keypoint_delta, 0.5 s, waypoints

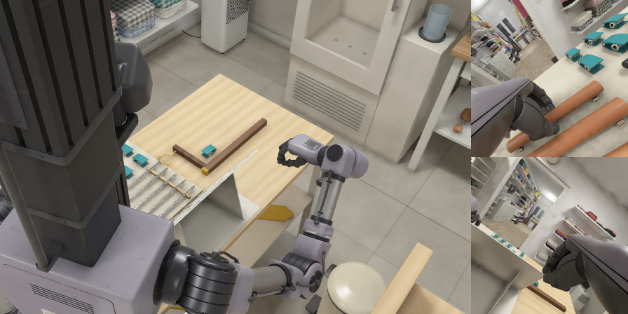R 197 1088 1017, -39 87 31, -68 -50 54, 0, tips 13 42 124, 21 52 125, 5 51 126, -12 41 60, -27 38 55. L -497 1405 917, 0 100 0, 78 0 -62, 21, tips 15 -29 125, 22 -65 125, 5 -65 126, -11 -40 66, -27 -37 60. Base. Camera 2231, 4 73 69, 100 -5 0

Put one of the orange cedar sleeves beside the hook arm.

Rt500503499i500499499m500498499r500500501l500500500 L500471502486500511515500489t502477491i499510497m500511496r500500495l500500497 B500500500
